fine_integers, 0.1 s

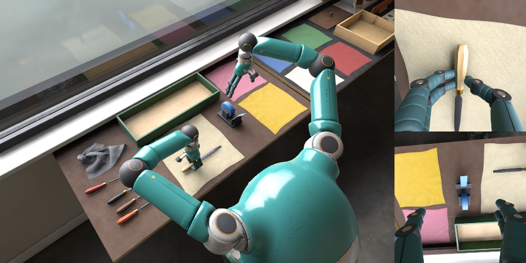R 543 -274 250, 0 0 -100, 0 100 0, 126, tips 0 -75 146, 12 74 147, -12 74 147. L 465 71 22, -1 -1 -100, 100 2 -1, 14, tips 0 15 143, 12 -16 145, -12 -15 145. Base. Camera -69 425 1119, 49 -35 -80, -61 -79 -2
54321,-27394,25036,2,31403,-7,12610,0,-7488,14559,1151,7362,14675,-1152,7362,14675,46540,7077,2209,21954,22459,-250,1360,0,1503,14344,1152,-1600,14516,-1151,-1535,14516,0,0,0

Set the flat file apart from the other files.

54319,-27392,25035,2,31404,-7,12610,0,-7487,14559,1151,7360,14675,-1152,7360,14675,46538,7086,2108,21951,22460,-253,36,0,-346,13452,1151,-122,13937,-1151,-162,14001,-2,5,0
